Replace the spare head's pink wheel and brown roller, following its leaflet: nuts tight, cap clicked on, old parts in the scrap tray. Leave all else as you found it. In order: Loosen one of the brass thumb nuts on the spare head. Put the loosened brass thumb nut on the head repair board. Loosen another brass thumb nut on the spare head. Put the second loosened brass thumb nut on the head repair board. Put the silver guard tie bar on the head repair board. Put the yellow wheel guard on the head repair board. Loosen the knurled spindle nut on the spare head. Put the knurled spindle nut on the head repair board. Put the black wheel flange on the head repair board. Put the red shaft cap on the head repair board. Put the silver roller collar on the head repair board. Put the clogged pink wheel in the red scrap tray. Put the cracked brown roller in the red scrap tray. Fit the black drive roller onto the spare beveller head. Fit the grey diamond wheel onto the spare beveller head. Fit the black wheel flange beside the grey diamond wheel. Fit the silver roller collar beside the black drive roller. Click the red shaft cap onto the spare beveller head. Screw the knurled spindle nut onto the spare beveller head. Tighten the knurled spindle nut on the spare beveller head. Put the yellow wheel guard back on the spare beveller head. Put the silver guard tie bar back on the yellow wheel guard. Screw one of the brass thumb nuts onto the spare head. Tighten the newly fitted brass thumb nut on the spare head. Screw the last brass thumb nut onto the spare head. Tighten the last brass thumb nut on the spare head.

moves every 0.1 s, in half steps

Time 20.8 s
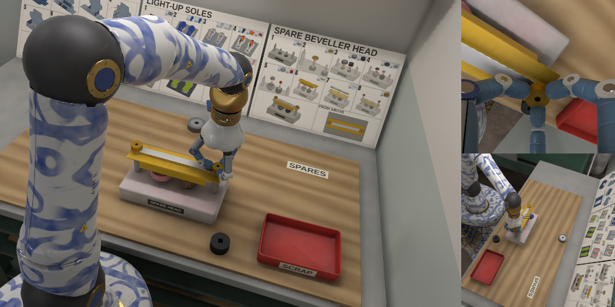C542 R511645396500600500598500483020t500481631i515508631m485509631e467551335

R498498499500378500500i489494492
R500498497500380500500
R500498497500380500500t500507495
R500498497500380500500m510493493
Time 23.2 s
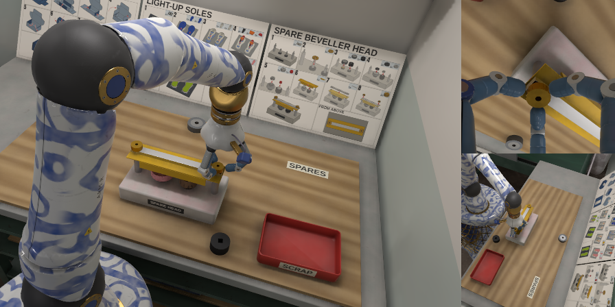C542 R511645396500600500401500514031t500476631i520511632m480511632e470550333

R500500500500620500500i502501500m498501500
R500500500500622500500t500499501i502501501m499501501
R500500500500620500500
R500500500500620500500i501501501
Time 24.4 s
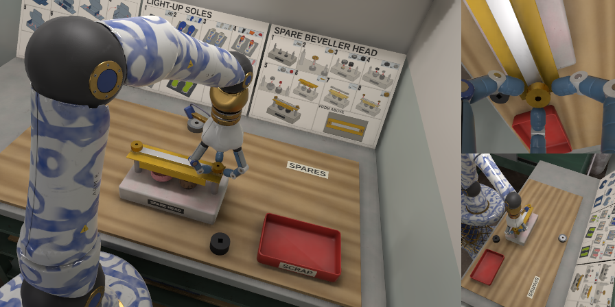C542 R511645396500600500594500535034t500475632i522512633m478512633e468551335

R500500500500620500500
R500498500500620500500
R500498500500620500500
R500500500500620500500
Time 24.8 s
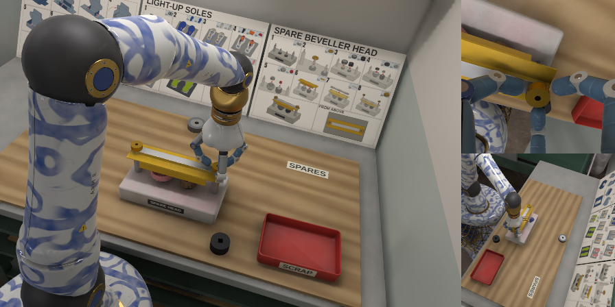C542 R511645396500600500592500460034t500475632i522512633m478512633e467551335

R498500499500620500500
R500500500500620500500
R500500500500618500500
R500500500498610499500t500503500i498499500m502499500
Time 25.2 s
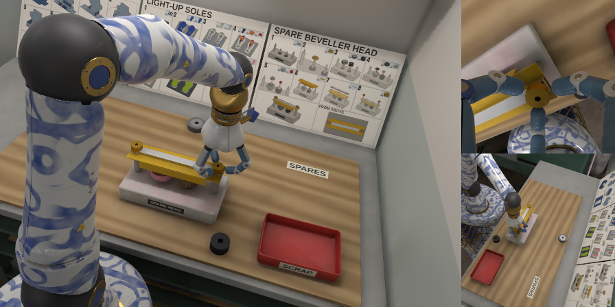C542 R511645396500600500518500402034t500475632i522512633m478512633e466551336

R500500500498584499500t500505500i496498500m504498500
R500500500500556500500t500505500m504498500
R500500500500528500500t500504500i496497500m504497500
R500500500500510500500t500499500i499499500m501499500
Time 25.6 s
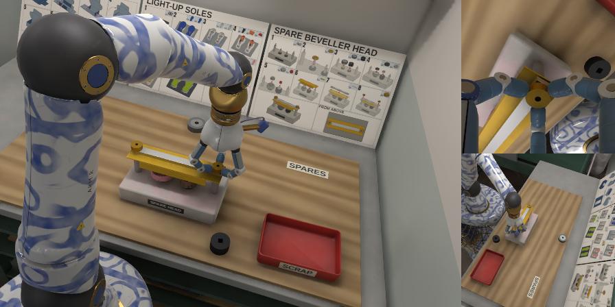C542 R511645396500600500483500401024t500480633i517510633m483510633e466551336

Rt500504497i492495495m508495495
Rt500511492i483491487m516491487
R500498500500496500500t500510493i486492489m514492489
R500498500500482500500t500507496i489494492m511494492
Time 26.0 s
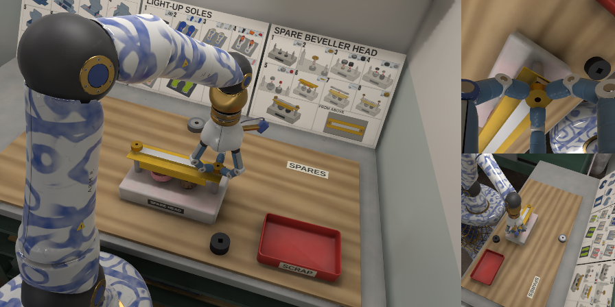C542 R511645396500600500485500401020t500481631i516509631m485508631e466551336

R500498500500462500500t500508495i488493491m512493491
R500496500500430500500i487493491m513493491
R500498500500402500500
R500498500501386498500t500509495i486492490m514493490
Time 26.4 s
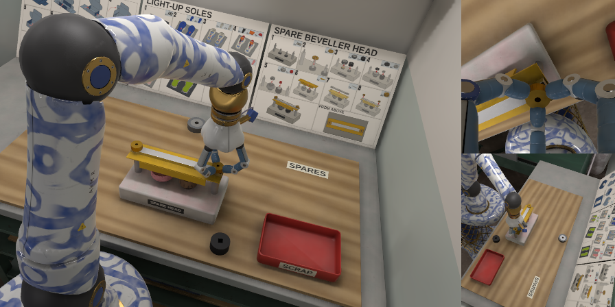C542 R511645396500600500540500408020t500481631i515509631m485508631e466551336

R500498500501380498500t500509494i486492489
R500498500500380500500
R500498500500380500500t500508495i487493490m513493491
R500498500500380500500i487493491
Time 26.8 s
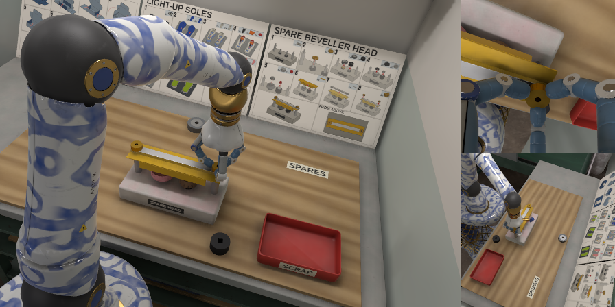C542 R511645396500600501596500472020t500482631i516509631m485509631e467551335

R500498500500380500500
R500498500500380500500i488493491m512494491
R500498500500378500500t500507496m512494492
R500498500500378500500
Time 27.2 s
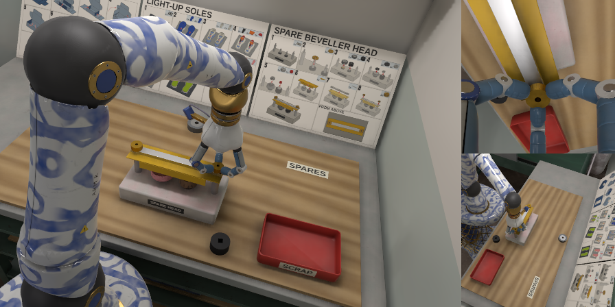C542 R511645396500600501582500557020t500481631i516509631m485508631e468551334

R500498500500380500500
R501498498500380500500
R500498500500378500500
R500498500500380500500
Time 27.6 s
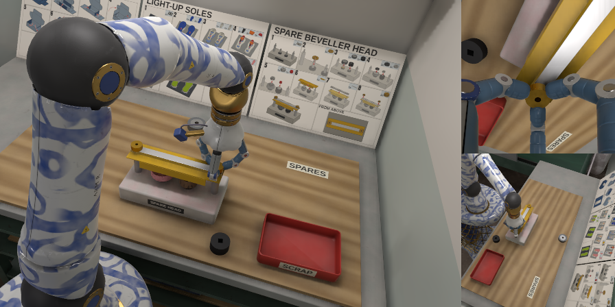C542 R511645396500600500509500600020t500481631i516509631m485508631e469551334

R500498500500380500500
R500498500500378500500
R500498500500378500500
R500498500500380500500
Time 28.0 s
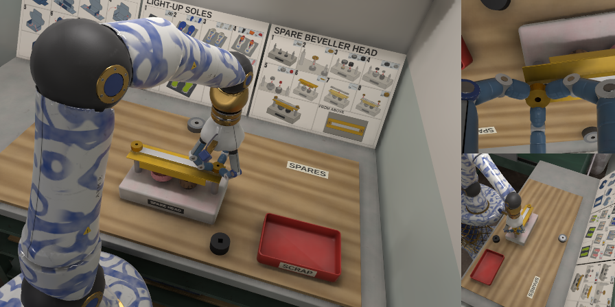C542 R511645396499600500429500570020t500481631i516509631m485508631e470551334

R500498500500380500500
R500498500500380500500
R500498500501380498500
R500498500501382498500
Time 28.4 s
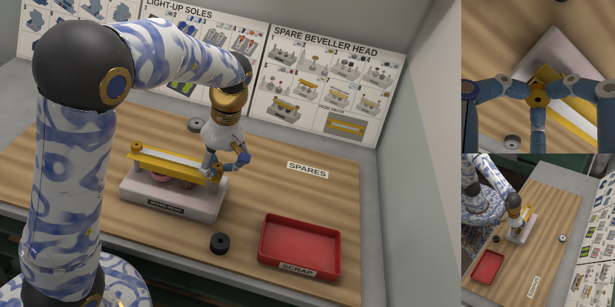C542 R511645396500600500400500501020t500482631i516509631m485509631e470551333

R500498500500390500500t500505497i491495494m509496494
R500498500500414500500t500502499i497498498m503498498
R500498500500446500500t500499500i501500500m499500500
R500498500500490500500t500499500i501501500m499501500
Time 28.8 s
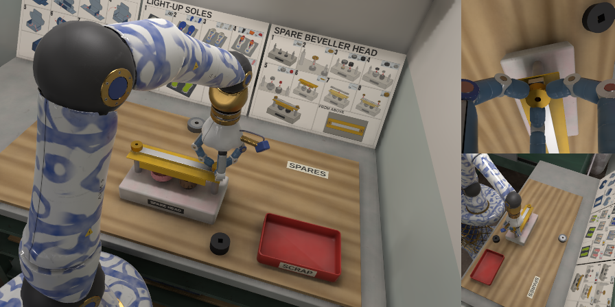C542 R511645396500600500418500442021t500481631i516509632m484509631e471551332

R500498500500528500500t500498500i502501500m499501500
R500498500500568500500t500498500i502501500m498501500
R500500500500598500500t500496500i503502500m496502500
R500500500500614500500
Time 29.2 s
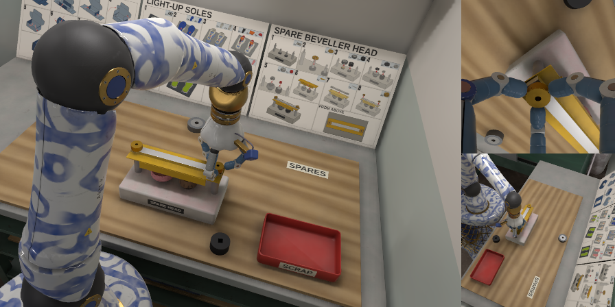C542 R511645396500600500402500481027t500478631i519510632m482510632e471550333

R501500498500620500500i502502500
R500500500500620500500i502501500m498501500
R500500500499620502500t500499501m499501501
R500500500499622502500t500499501m499501501
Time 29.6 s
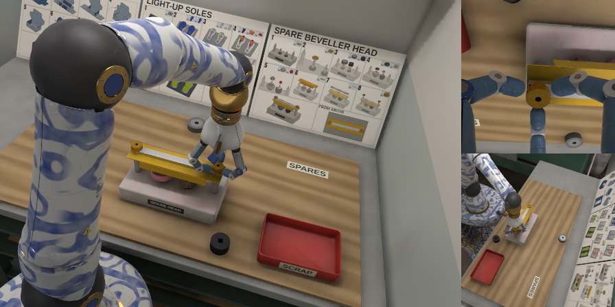C542 R511645396500600500423500563033t500476632i521512632m479512632e470551333

R500498500500622500500i501501501
R500498500500620500500
R500500500500620500500
R500500500500620500500
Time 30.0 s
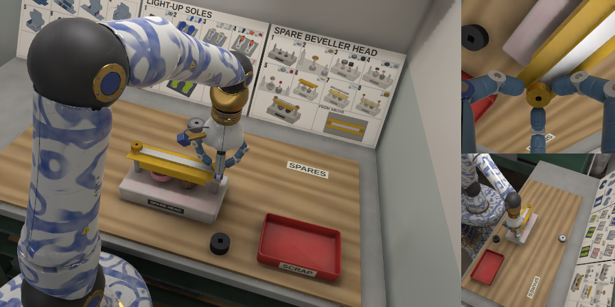C542 R511645396500600500511500599034t500475632i522513633m479512633e469551334

R500500500500620500500
R500500500500620500500
R500500500500620500500
R500500500500620500500
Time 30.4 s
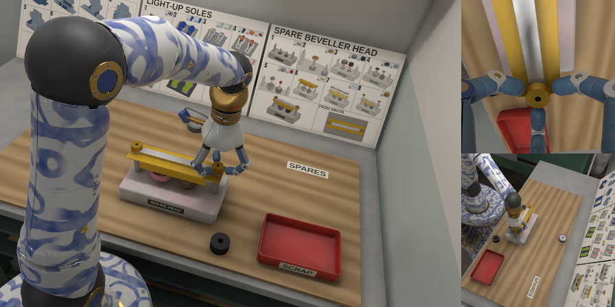C542 R511645396500600500584500555034t500475632i522513633m479512633e468551334

R500500500500620500500
R500500500500620500500
R500498500500620500500
R500498500500622500500
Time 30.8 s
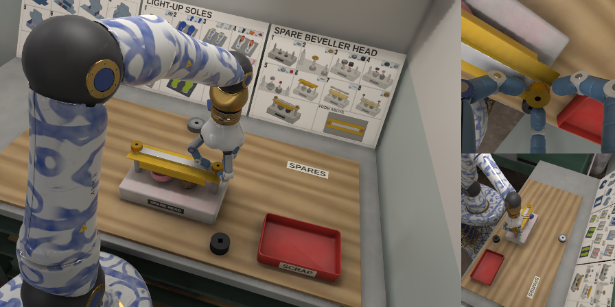C542 R511644396500600500596500471034t500475632i522513633m479512633e467551335

R500500500500622500500
R500500500500620500500
R498500499500620500500
R500500500500618500500
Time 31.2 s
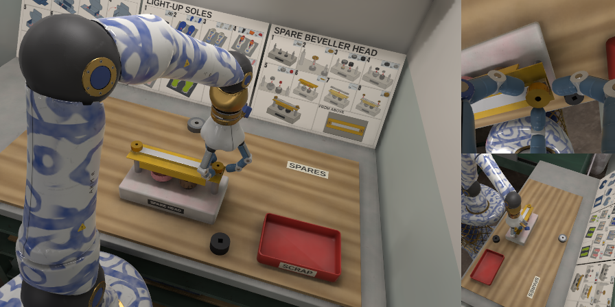C542 R511645396500600500538500407034t500475632i522513633m479512633e466551335

R500500500500610500500t500503500i497498500m502499500
R500500500500584500500t500505500i495497500m504498500
R501500498500556500500t500505500
R500500500500528500500t500504500i496498500m504497500
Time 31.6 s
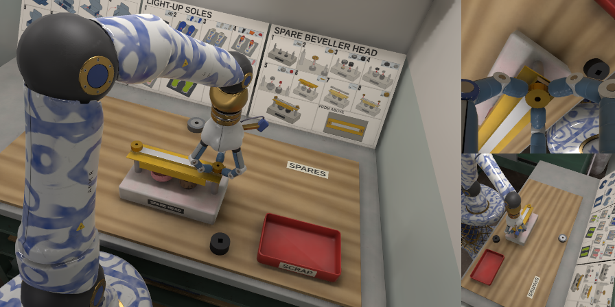C542 R511645396500600500487500401026t500479632i518511633m481511633e466551336

Rt500498500i499500499m501500499
Rt500504497i492495495m508495495
Rt500510493i484491488m515491489
R500498500500496500500t500512492i483490486m517490487
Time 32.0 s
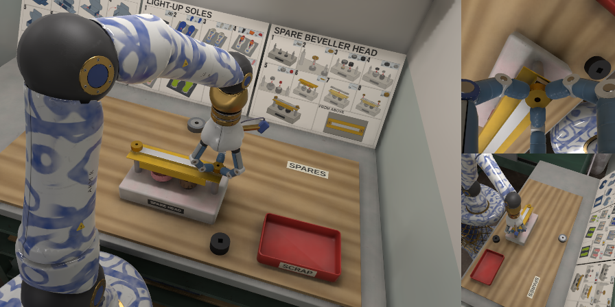C542 R511645396500600500483500401020t500481631i515509631m484509631e466551336

R500498500500482500500t500511493i483491486
R500498500500462500500t500510494i484491488m515492489
R500498500500430500500i485492489
R500498500501402498500t500509495m514492490
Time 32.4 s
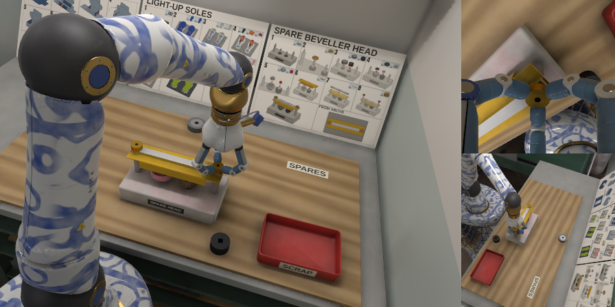C542 R511645396500600500520500402020t500481631i515509631m484509631e466551336

R500498500501386498500t500509494m515492489
R500498500500380500500i485492488
R500498500500380500500t500509495i485492489m514493490
R500498500500380500500t500508495i486493490m513493491
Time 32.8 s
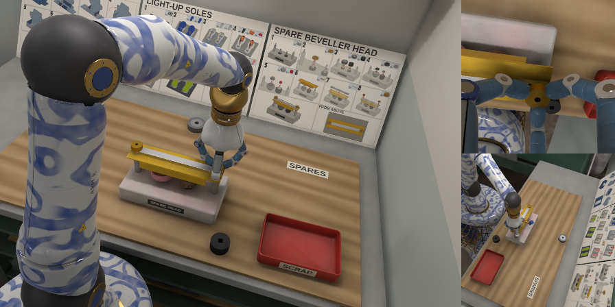C542 R511645396500600501588500452020t500481631i515509631m485509631e467551335

R498498499500380500500
R498498499500380500500i487493490
R498498499500380500500t500507496i487493491m512494492
R498498499500378500500
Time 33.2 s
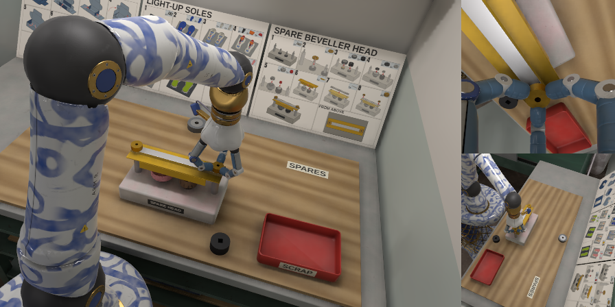C542 R511645396500600500593500537020t500481631i515509631m485509631e468551334

R501498498500378500500
R501498498500380500500
R501498498500380500500
R501498498500380500500t500506496i488494491
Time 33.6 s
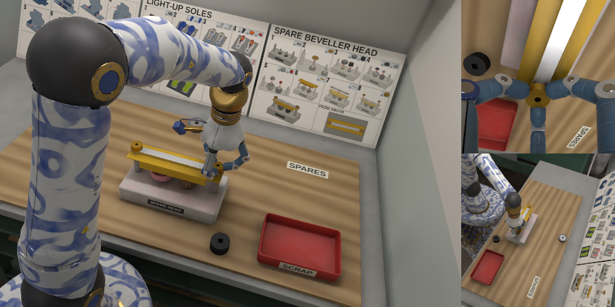C542 R511645396500600500541500591020t500481631i515509632m485509631e469551334

R501498498500378500500
R501498498500378500500
R500498500500380500500
R501498498500380500500
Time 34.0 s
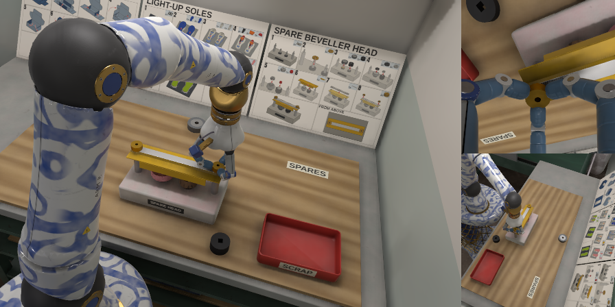C542 R511645396500600500446500584020t500481631i515509631m485509631e469551334

R501498498500380500500
R500498500500380500500
R500498500500380500500
R500498500500380500500
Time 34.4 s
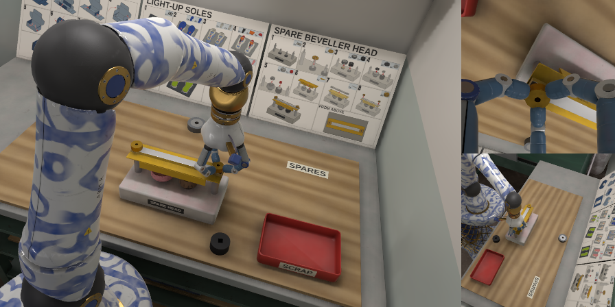C542 R511645396500600499401500512020t500481631i515508631m485509631e470551333

R500498500500380500500
R500498500500388500500
R500498500500416500500
R500498500501444498500
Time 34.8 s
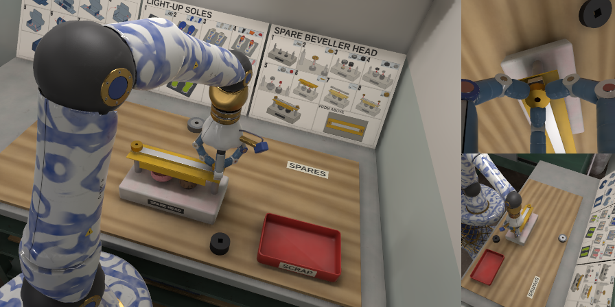C542 R511644396500600499417500445020t500481631i515508631m485509631e471551333

R500498500501472498500t500507496i487494490
R500494500
R500490500
R500486500
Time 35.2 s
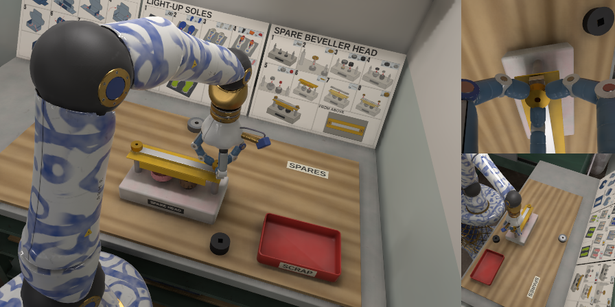C542 R511643396501600500421501438020t500481631i515508631m485509631e470550332

hold
R500496500
hold
hold
R513498506500504500500
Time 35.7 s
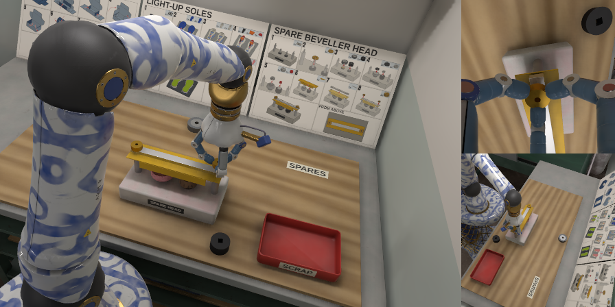C542 R511642396501600500421501439020t500481631i515508631m485509631e470550332

R529496515500512500500
R543502521499532502500
R550510525500556500500m513494491
R555518529500578500500
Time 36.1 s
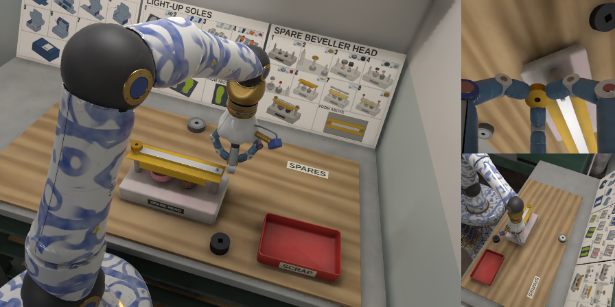C542 R521643401500600499406500465020t500481631i515508631m485509631e475553337

R556524527500590500500
R556530527501598498500
R553534527501600498500
R549538526501600498500
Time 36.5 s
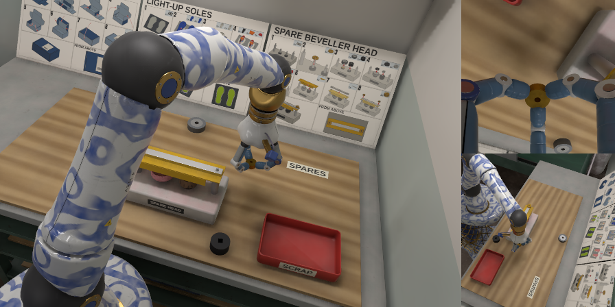C542 R532650407499600499406500535020t500481631i515508631m485509631e482558347

R546544524501600498500
R541550520501600498500
R535554517500600500500e512536550
R529558515500592500500
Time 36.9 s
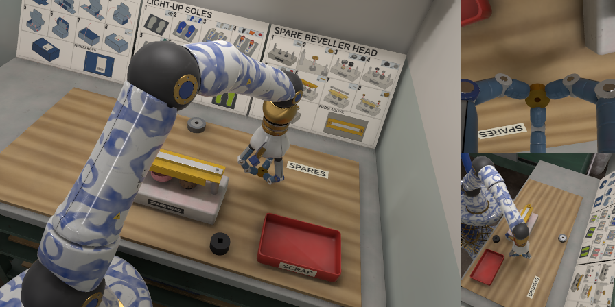C542 R540659410499600499446500584020t500481631i515508631m485509631e487566357

R522560511501580498500i486495491
R515558505501554498500
R507550501501528498500
R502538501500510500500
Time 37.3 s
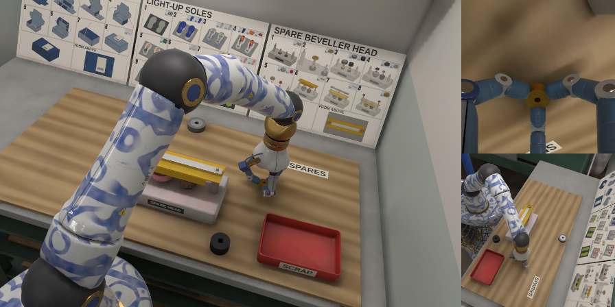C542 R543673412499600500486500599020t500481631i515509631m485509631e489572364

R498526499
R500514500
R500504500501500498500
R500498500
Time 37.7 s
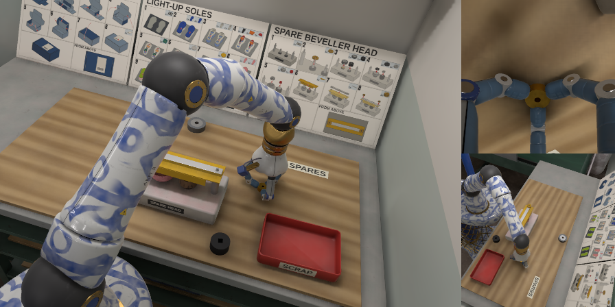C542 R543675412499600500486500599020t500481631i515509631m485509631e490573365

hold
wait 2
Rt500503499i493497496m507497496
Rt500499500i499500500m501500500
Ri501500500m499500500
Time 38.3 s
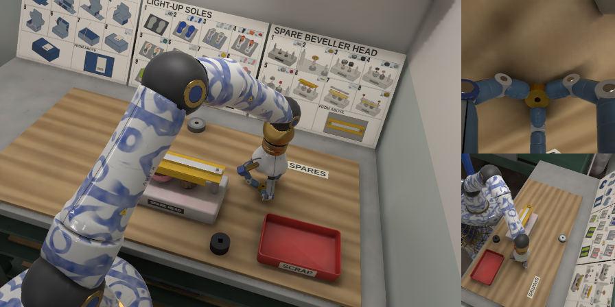C542 R543675412500600500486500599021t500481631i515509632m484509631e490573365

Rt500498500i502501500m499501500
Rt500498500m498501500
Rt500497500i502502500m498501500
Rt500497500i503502500m497502500
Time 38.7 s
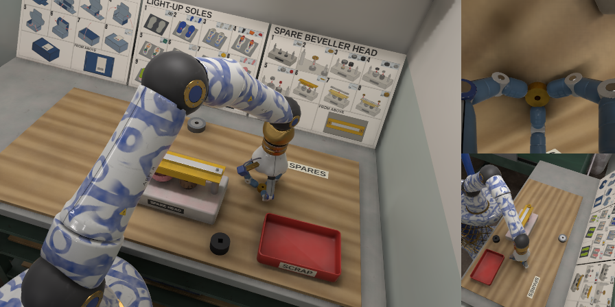C542 R543675412500600500486500599026t500478631i518510632m482510632e490573365

Ri504502500m497502500
Ri503502500m497502500
Rt500499501m498501501
R500494500t500496501i503502501m496502501
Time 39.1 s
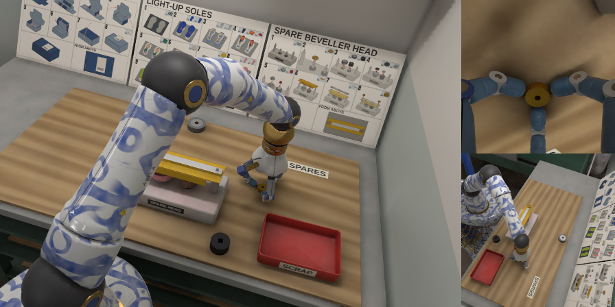C542 R543675412500600500486500599033t500476632i521512632m479512632e490573365

R500480500i503502501
R497464500500502500500
R496452499500506500500
R489438501500520500500
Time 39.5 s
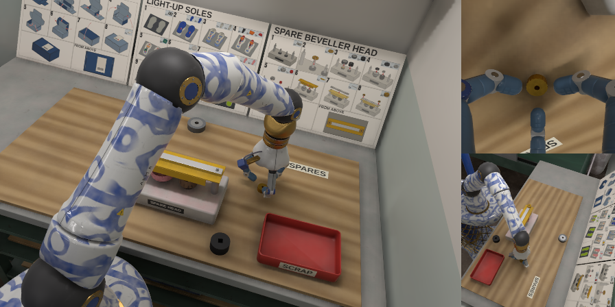C542 R543669412500600500488500599039t500472632i524514633m476514633e488570363

R477426499499542502500
R463422497499564502500
R453428496499582502500
R443436496499594502500
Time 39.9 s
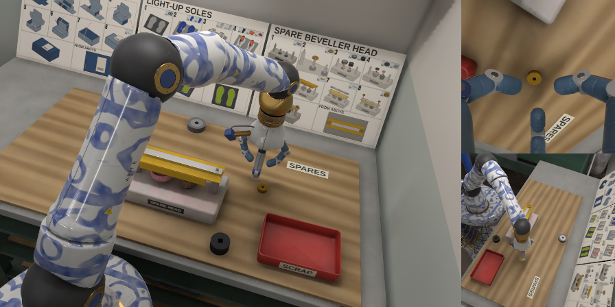C542 R535653412500600500530500595040t500472632i524514633m476514633e480564359

R437446496499598502500
R432454497500596500500
R427460495499596502500
R423466494499598502500
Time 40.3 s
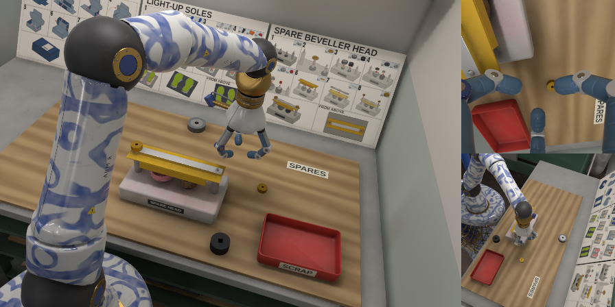C542 R521643411500600501585500552040t500472632i524514633m476514633e469557352

R423472494499598502500
R420476495499598502500
R419480496499598502500
R419484496499596502500
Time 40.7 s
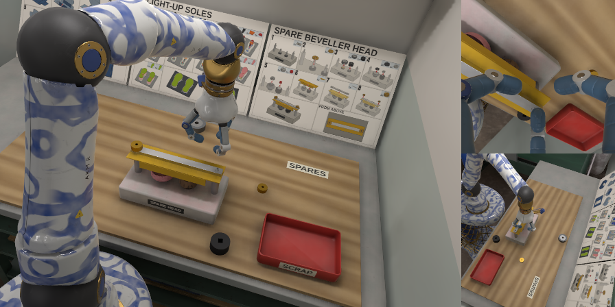C542 R507638410500600501600500492040t500472632i524514633m476514633e460553344

R417488495499596502500e469486465
R417492495499598502500
R417494495499598502500
R417498495500596500500
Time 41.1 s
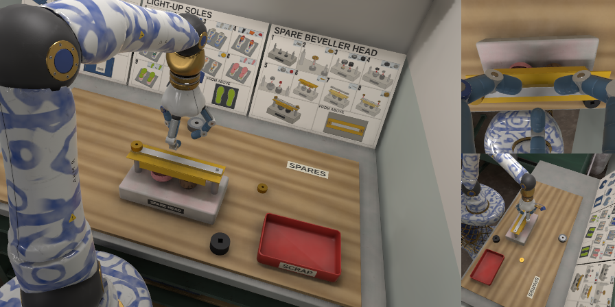C542 R487635409500600500564500423040t500472632i524514633m476514633e455550337

R413502494500590500500
R415506495499574502500
R425508496499552502500
R440512496499530502500
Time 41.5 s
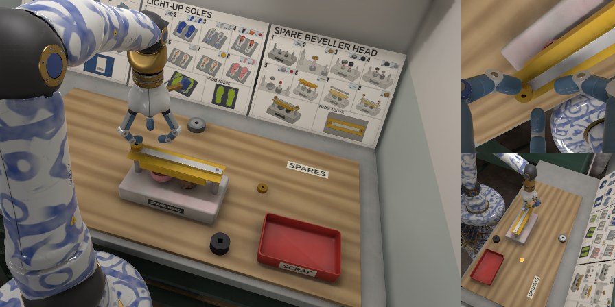C542 R470636407501600500516500401040t500472632i524514633m476514633e454549331

R459516496
R477514499500504503500
hold
R498500499500500500500
